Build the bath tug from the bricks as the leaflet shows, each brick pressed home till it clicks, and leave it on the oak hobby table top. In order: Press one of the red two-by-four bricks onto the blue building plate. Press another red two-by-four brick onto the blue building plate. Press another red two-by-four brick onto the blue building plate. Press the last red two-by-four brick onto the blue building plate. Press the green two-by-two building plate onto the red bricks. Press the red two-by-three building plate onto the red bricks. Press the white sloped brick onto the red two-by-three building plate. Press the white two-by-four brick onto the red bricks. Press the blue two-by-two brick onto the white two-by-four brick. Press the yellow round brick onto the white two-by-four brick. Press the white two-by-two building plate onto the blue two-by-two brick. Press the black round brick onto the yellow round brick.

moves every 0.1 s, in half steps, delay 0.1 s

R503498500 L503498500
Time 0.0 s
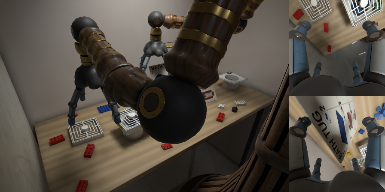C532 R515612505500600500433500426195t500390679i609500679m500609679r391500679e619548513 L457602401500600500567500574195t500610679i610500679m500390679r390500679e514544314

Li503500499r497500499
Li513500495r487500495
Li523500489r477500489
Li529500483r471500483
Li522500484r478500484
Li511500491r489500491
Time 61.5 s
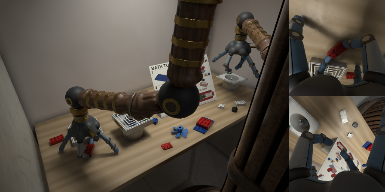C532 R631616516500600500416500446042t500469663i646500657m500531663r354500657e637566414 L436664407500600500495500400056t500538671i622500674m500462671r371500671e524566359

L501490498i493500503r505500503
L504478500
L517452502500508500500
L537428506501518498500
L568412516501532498500
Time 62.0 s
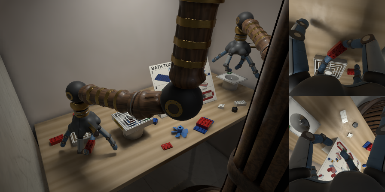C532 R631616516500600500416500446042t500469663i646500657m500531663r354500657e637566414 L440654408500600500488500401056t500538671i616500677m500462671r376500674e528566354

L599406523500544500500r502500501
L614406529500552500500
L618410529501554498500
L620428530499556497500
L620452530499556497500
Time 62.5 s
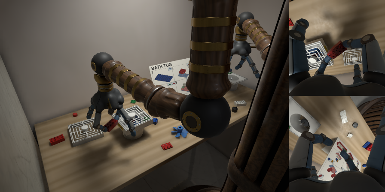C532 R631616516500600500416500446042t500469663i646500657m500531663r354500657e637566414 L470630416499600500444500417056t500538671i616500677m500462671r377500675e536564335

L620476530499556497500
L618492529500554496500
L618498529502554496500
L620498530501556498500
L621500529501556498500
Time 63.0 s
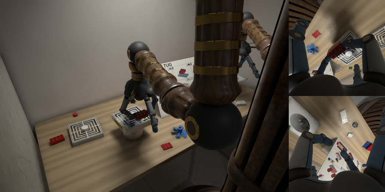C532 R631616516500600500416500446042t500469663i646500657m500531663r354500657e637566414 L502627425499600500410500457056t500538671i616500677m500462671r378500675e535562326

L618500529501554498500
L618500529501554498500
L618504529501554498500
L618518529499554497500
L616536528499554497500
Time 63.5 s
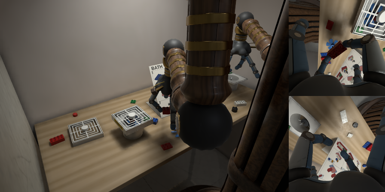C532 R631616516500600500416500446042t500469663i646500657m500531663r354500657e637566414 L535629433500600500400500508056t500538671i616500677m500462671r378500675e531563329

L615550530501554498500
L616562528501554498500
L613568527501552498500
L600568524503546499500
L570562517504532497500
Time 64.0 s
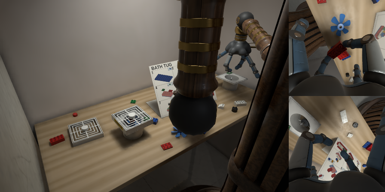C532 R631616516500600500416500446042t500469663i646500657m500531663r354500657e637566414 L566646441499600500416499555056t500538671i616500677m500462671r378500675e530566344

L538556509502518496500
L514540503
L501520498
L498506499
L499502497
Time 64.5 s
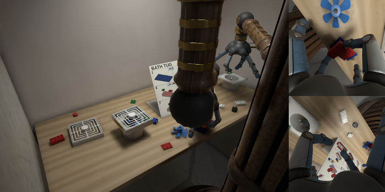C532 R631616516500600500416500446042t500469663i646500657m500531663r354500657e637566414 L571655443500600500421500561056t500538671i616500677m500462671r378500675e531566348

L499500497
hold
hold
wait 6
L498510499
L498522499
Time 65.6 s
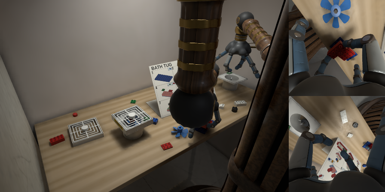C532 R631616516500600500416500446042t500469663i646500657m500531663r354500657e637566414 L571657443501600500421500561056t500538671i616500677m500462671r378500675e531566348

L499524497
L501520498
L500516500
L502512501
L500508500
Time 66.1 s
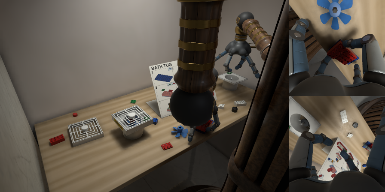C532 R631616516500600500416500446042t500469663i646500657m500531663r354500657e637566414 L571662443501600500421500561056t500538671i616500677m500462671r378500675e531566350

L501506498
L498504499
hold
L499500497
L503502495
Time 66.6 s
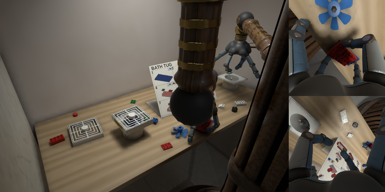C532 R631616516500600500416500446042t500469663i646500657m500531663r354500657e637566414 L571663443501600500421500561056t500537671i616500677m501462671r378500675e531566350

L503504495
L499506497
L496512498m499536478r502500500
L497520496
L497524496t500476486r503500501
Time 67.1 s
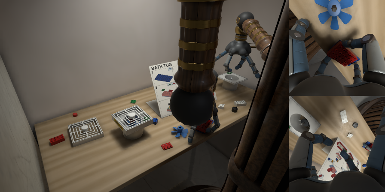C532 R631616516500600500416500446042t500469663i646500657m500531663r354500657e637566414 L571664443501600501421500561056t500537670i616500677m500461670r380500675e531566351

L497524496r505500502
L497522496
hold
hold
L498506495t500488494m500520492r501500500
L498494495t500499500m500501501r500500501
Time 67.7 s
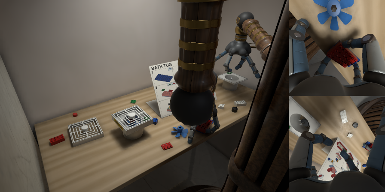C532 R631616516500600500416500446042t500469663i646500657m500531663r354500657e637566414 L571664443501600501421500561057t500537669i616500677m501461670r383500676e531566351

L497494496t500500501m500500502r499500500
Lm500499503
L499496497t500501503m500500503
L500494496t500502504m500499504
L500488496t500503505m500498504
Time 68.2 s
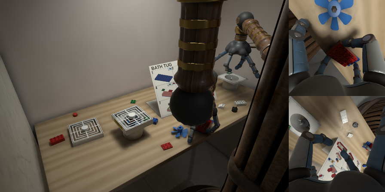C532 R631616516500600500416500446042t500469663i646500657m500531663r354500657e637566414 L571663443501600500421500561062t500539673i616500677m501457674r382500676e531566350

L499476497t500501501m500500501
L488450496499496502500i510500495m500501499r491500495
L470426488499486502500t500501499i517500491r483500490
L440412477496470503500i517500490r481500489
L408408464494458503500i516500489r483500488
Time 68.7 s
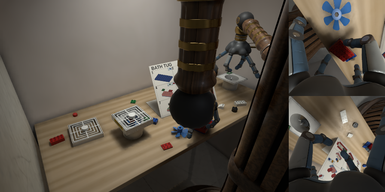C532 R631616516500600500416500446042t500469663i646500657m500531663r354500657e637566414 L567650441500600500416500555064t500542675i628500671m501458675r370500670e530566343

L389414461491450504500i513500491r489500491
L382428462489444503500i509500493r495500496
L378454464489442503500i506500495r492500493
L377480468487444502500r495500496
L376494470487444502500i503500497r496500496
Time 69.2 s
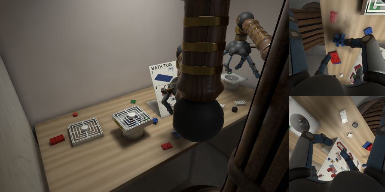C532 R631616516500600500416500446042t500469663i646500657m500531663r354500657e637566414 L536632432500600492400501508065t500542675i642500661m501458675r357500660e531564333

L376498472490444502500i503500497
L377500475491444500500
L375500479489444499500i503500497
L374500480490446497500
L374500485492446498500i503500497
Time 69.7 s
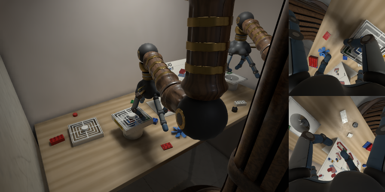C532 R631616516500600500416500446042t500469663i646500657m500531663r354500657e637566414 L502631425509598485411501455065t500542675i640500663m501458675r354500657e533565340

L374498489492444498500i506500494
L376498490491444495500
L374500494494446494500
L375500496496446495500
L376498499496446495500
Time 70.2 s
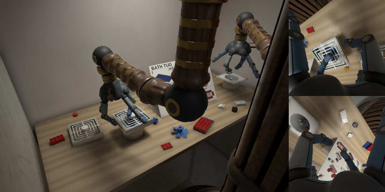C532 R631616516500600500416500446042t500469663i646500657m500531663r354500657e637566414 L468631423523596486446501416065t500542675i640500663m501458675r354500657e524566362

L375498501496446495500
L375498505497444494500
L377500509497446494500
L386508509498452495500e415462582
L405520508499458497500
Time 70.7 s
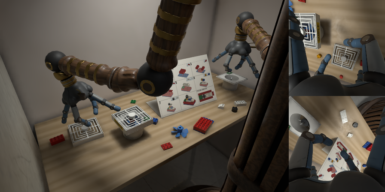C532 R631616516500600500416500446042t500469663i646500657m500531663r354500657e637566414 L434632425536593499495500400065t500542675i640500663m501458675r354500657e502559387

L440536506500472500500
L474544502499488502500
L493534501
L500520500500500504500
hold
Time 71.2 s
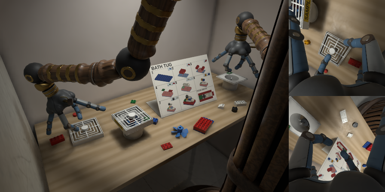C532 R631616516500600500416500446042t500469663i646500657m500531663r354500657e637566414 L422641426538592505513500401065t500542675i640500663m501458675r354500657e493555392

hold
hold
hold
hold
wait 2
L504498500
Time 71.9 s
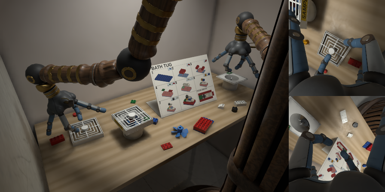C532 R631616516500600500416500446042t500469663i646500657m500531663r354500657e637566414 L422642426537593505513500401065t500542675i640500663m501458675r354500657e494555391

hold
hold
hold
L507504513
L512514524
L514526525
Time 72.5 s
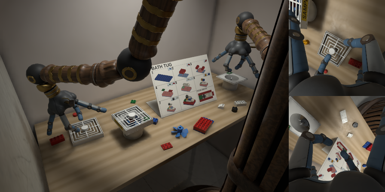C532 R631616516500600500416500446042t500469663i646500657m500531663r354500657e637566414 L424643428537593505513500401065t500542675i640500663m501458675r354500657e494555392

L511536522500498500500
L507530513
L501518503
L501510498
L502508496
